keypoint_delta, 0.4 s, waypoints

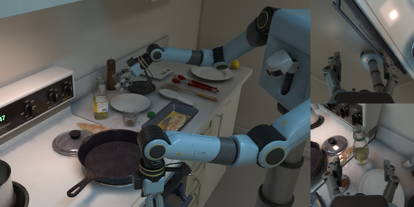R -149 660 1397, -76 62 -20, -25 -1 97, 104. L 19 694 666, 0 100 0, -26 0 97, 104. Camera 824, 2 47 88, 100 -5 0

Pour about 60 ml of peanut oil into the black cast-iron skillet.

R489508496498499507502499494 L500500500
